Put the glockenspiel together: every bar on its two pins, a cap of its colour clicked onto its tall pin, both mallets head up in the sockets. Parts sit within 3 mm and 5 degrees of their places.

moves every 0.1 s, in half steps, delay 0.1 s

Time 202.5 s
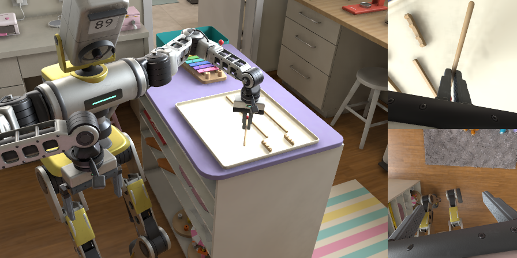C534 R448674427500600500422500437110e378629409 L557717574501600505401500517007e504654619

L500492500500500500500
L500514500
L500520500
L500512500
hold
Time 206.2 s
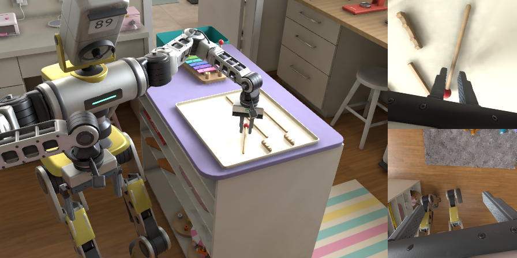C534 R448674427500600500422500437110e378629409 L557726574501600505402500517022e505654619

L500518500501498498500
hold
L500500500500500500500
L500500500
L500500500500500500478
hold
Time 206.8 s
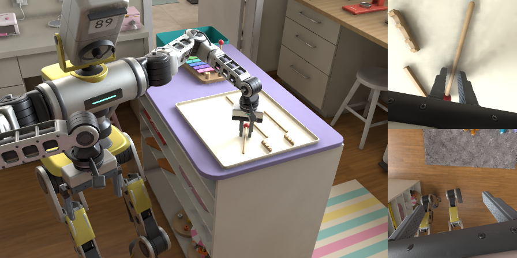C534 R448674427500600500422500437110e378629409 L557729574501600505401500517017e506654618

hold
hold
L500498500
L500484500
L500466500
L500450500
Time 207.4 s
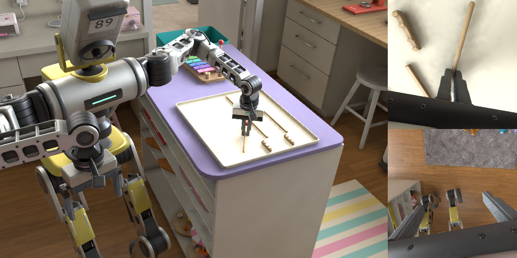C534 R448674427500600500422500437110e378629409 L557725574501600505401500517007e505654619

L500440500e492498503
L500454500e495500502
L501478498e500500500
L501504498e503500499
L500520500e504506497
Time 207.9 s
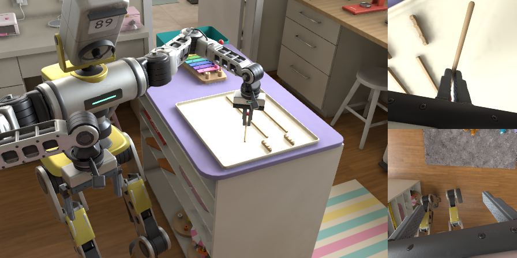C534 R448674427500600500422500437110e378630409 L557717574501600505401500517007e504653619

L500518500e500504500
hold
hold
hold
L500514500
L500528500
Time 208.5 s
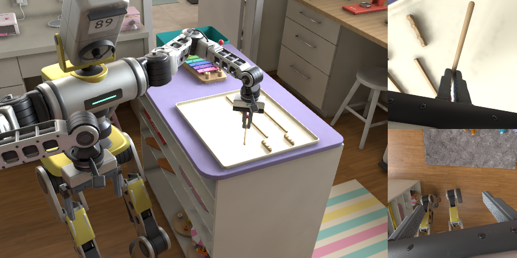C534 R448674427500600500422500437110e378629409 L557719574501600505401500517007e504654619

L502536501
L500538500
L500530500
L500520500
L500510500
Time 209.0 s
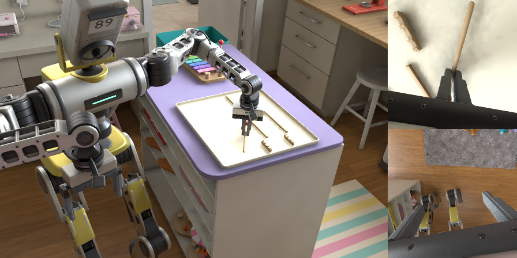C534 R448674427500600500422500437110e378629409 L557728574501600505401500517007e506653618

L500504500
hold
hold
L499500502500500500523
hold
L500500500
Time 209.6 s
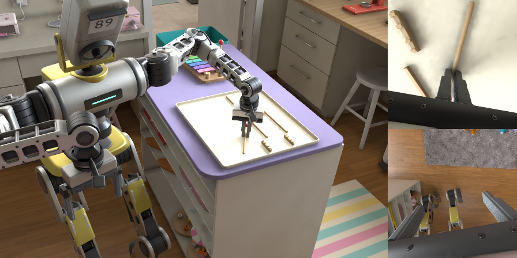C534 R448674427500600500422500437110e378629409 L557729574501600505401500517028e506653618

hold
L500498500
L500484500e495504502
L500468500e493508501
L500452500
L500444500
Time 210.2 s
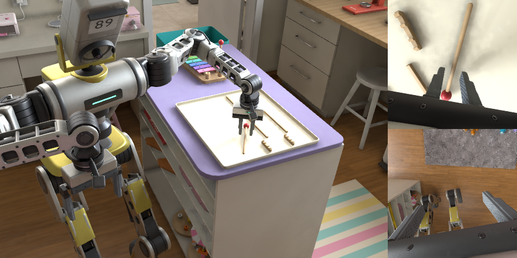C534 R448674427500600500422500437110e378629409 L557724574501600505401500517030e504654619

L500464500
L500492500
L500514500
L500522500
L500516500
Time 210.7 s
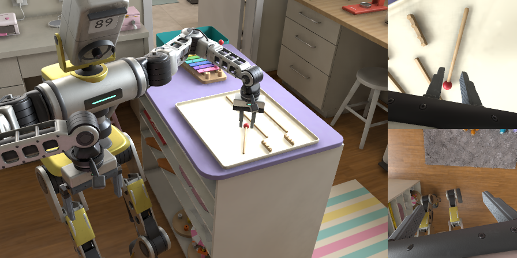C534 R448674427500600500422500437110e378629409 L557719574501600505401500517030e504653619

hold
hold
hold
L500516500499500502492
L498534499e506510496
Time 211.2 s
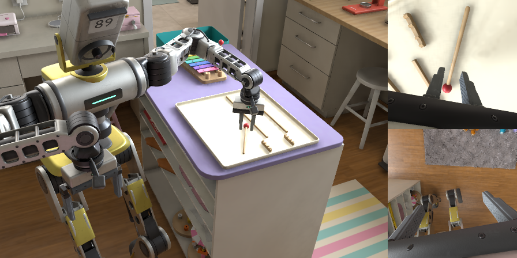C534 R448674427500600500422500437110e378629409 L557721574501600505401500517026e504653619

L500538500
L501530498
L500518500
hold
L500500500
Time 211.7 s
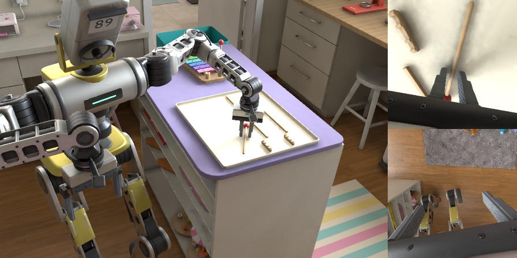C534 R448674427500600500422500437110e378629409 L557729574500600505401499517022e506654618

hold
L500500500500500500478
hold
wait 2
L500496500
L500484500
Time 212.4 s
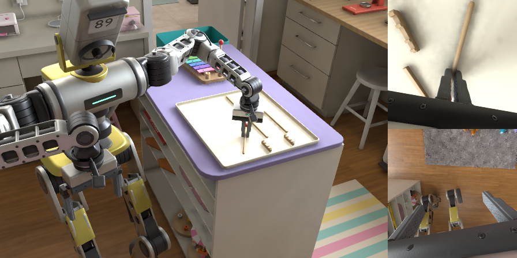C534 R448674427500600500422500437110e378629409 L557729574500600505401499517007e506654618

L500468500
L500450500
L500440500e489504504
L500454500e492506503
L500478500e497502501
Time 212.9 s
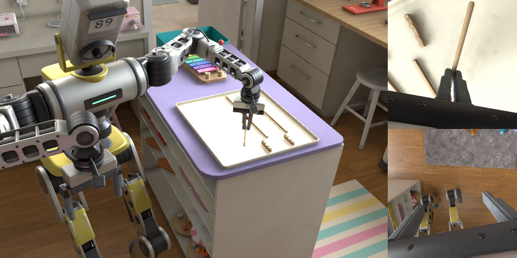C534 R448674427500600500422500437110e378629409 L557719574500600505401500517007e504654619

L502504501500502500500e499496502
L500522500e503500499
L500518500
hold
hold
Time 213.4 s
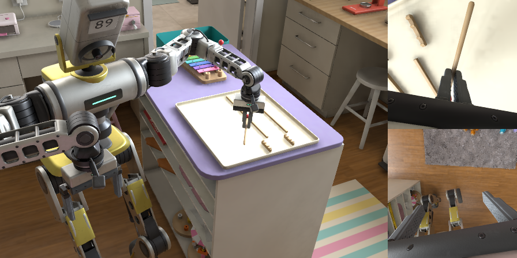C534 R448674427500600500422500437110e378629409 L557719574500600505402500517007e504654619

hold
L500514500
L500528500
L500536500
L500538500
L500530500
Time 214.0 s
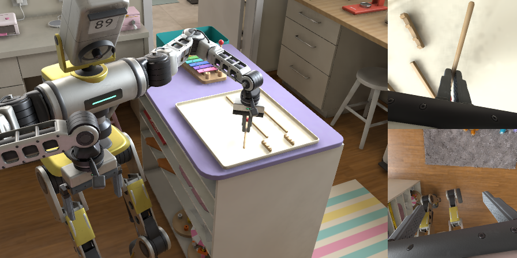C534 R448674427500600500422500437110e378629409 L557725574500600505402499517007e505653619

L500522500
hold
hold
L500500500
hold
L500500500500500500523
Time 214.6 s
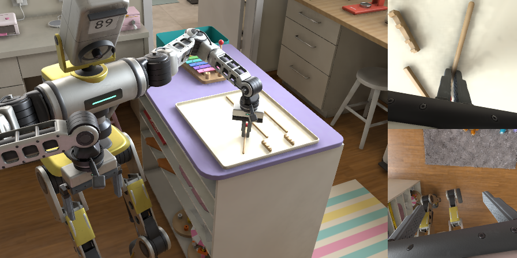C534 R448674427500600500422500437110e378629409 L557729574500600505402500517007e506653618

hold
hold
hold
L500498500
L500486500e492508503
L499474497496500500500e487508505
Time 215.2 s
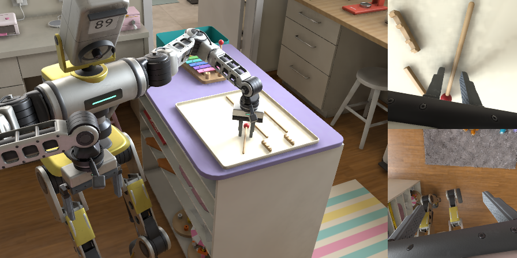C534 R448674427500600500422500437110e378629409 L557728574500600505402500517030e505654619

L499470488481500502500
L496474480464500505500
L496482476455500507500
L497488474454500509500e469534505
L497492474455500507500
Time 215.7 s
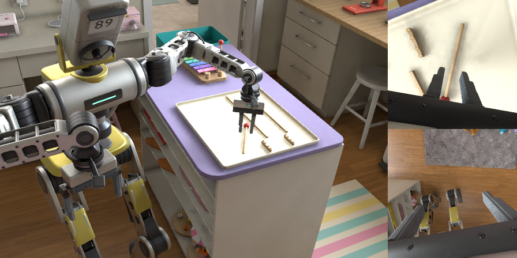C534 R448674427500600500422500437110e378629409 L556722569495596473402500517030e498659621

L496492476457500506500
L497492483468500507500
L498494490478500505500
hold
hold
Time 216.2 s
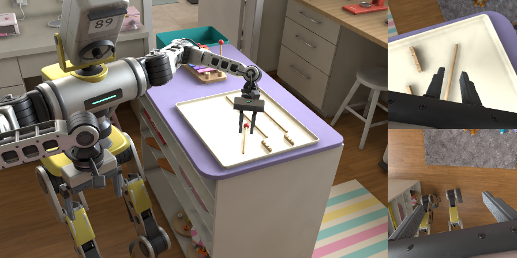C534 R448674427500600500422500437110e378629409 L555720565491585448402500517030e494665620

hold
L499518497500500500492
L497534496
L499536497
L501532498e502512496
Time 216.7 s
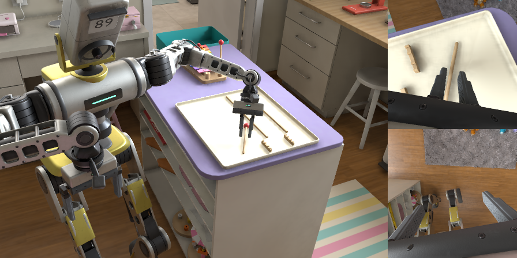C534 R448674427500600500422500437110e378629409 L555725564491585448402500517022e495665620

L500518500
L501506503
hold
hold
L499500497500498500478
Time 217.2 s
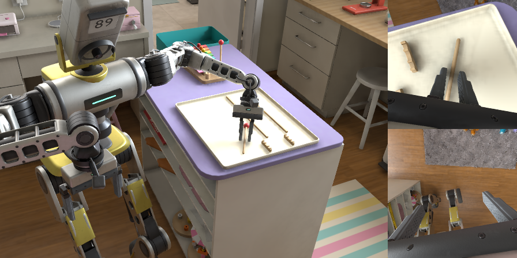C534 R448674427500600500422500437110e378629409 L555728564491585448402500517022e495667620

hold
L499500502
hold
L500496500
L500480500
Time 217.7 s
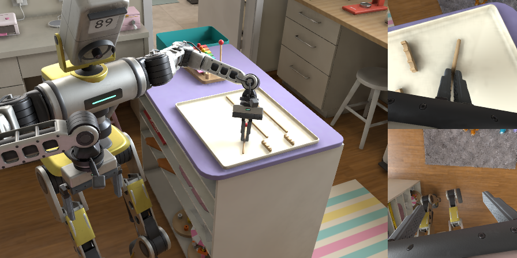C534 R448674427500600500422500437110e378629409 L555728564491585448401500516007e495667620

L500460500
L500440504503500499500e493486506
L501428516507498499500e490484506
L501432549516494499500
L501444582523488498500
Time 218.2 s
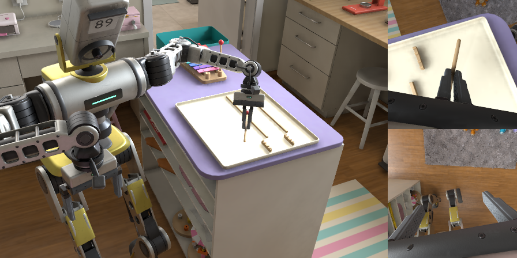C534 R448674427500600500422500437110e378629409 L555712570493588454401500514007e492662622

L501464611532484497500e468466511
L503482630540480499500e469466510
L502488636542478500500e474462508
L501488638544480501500e480460506
L501486640543480503500e492464503
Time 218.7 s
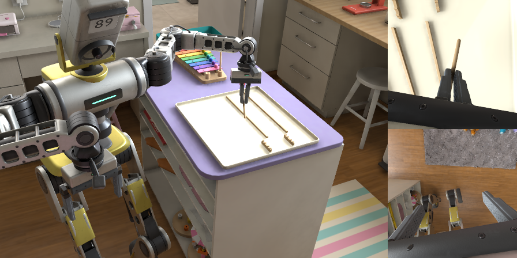C534 R448674427500600500422500437110e378629409 L556705604500599487400500496007e485652624

L498486641545478503500e497464501
L490484639548478507500e500462500
L482480637549476510500e505460498
L470480634549476512500e506458496
L460478627550476515500e504462495
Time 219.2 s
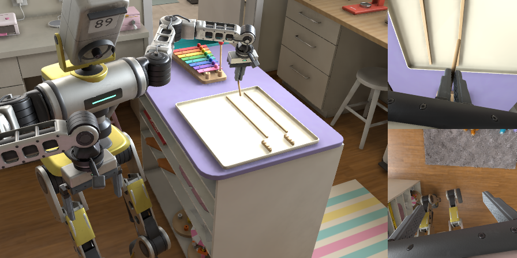C534 R448675427500600500422500437110e378630409 L552700642491595530404499473007e485641624

L450476616551474518500e509470495
L440476604551474519500e507470494
L431474596549474523500e512474494
L426476587546474524500e516480494
L430496578537480520500e510496498
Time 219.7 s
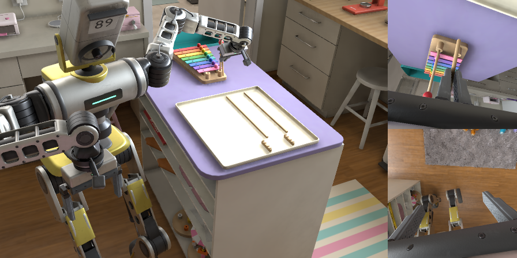C534 R448674427500600500422500437110e378629409 L535693671463568563414500450007e488634622

L439516569525486516500e504508500
L459524549514494509500e504512502
L477524529e501512503
L490516513500500500500e499508502
Le497504501
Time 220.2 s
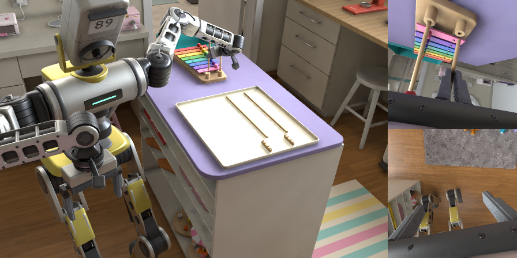C534 R448674427500600500422500437110e378630409 L525698683454557568417500444007e489636623

hold
hold
L500508500
L500514500
L502516501501500498500
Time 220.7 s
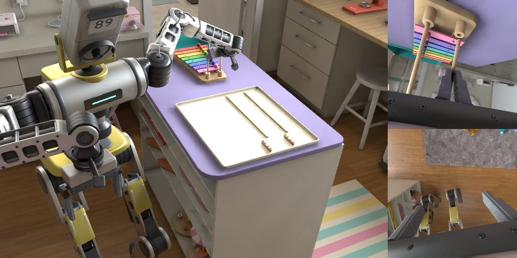C534 R448674427500600500422500437110e378629409 L525699683454557568417500444007e489637623

L502512501
L500510500
L500510500
L500512500
L500510500
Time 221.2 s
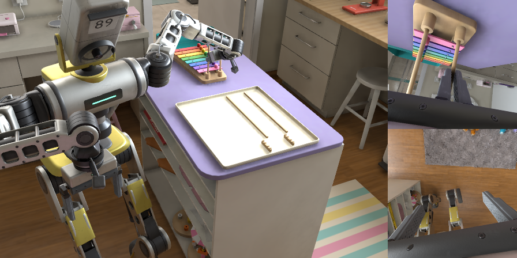C534 R448674427500600500422500437110e378629409 L525703683455557569417501444007e490639623

L500506500
hold
hold
hold
L500514500500500500509
L500526500
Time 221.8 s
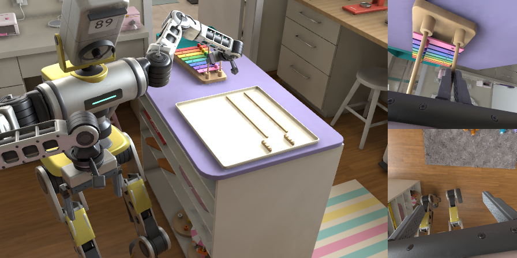C534 R448674427500600500422500437110e378629409 L525704683455557569417501444007e490639623

L500524500500500500509
L500516500500500500509
L500508500
L501504498500500500509
hold
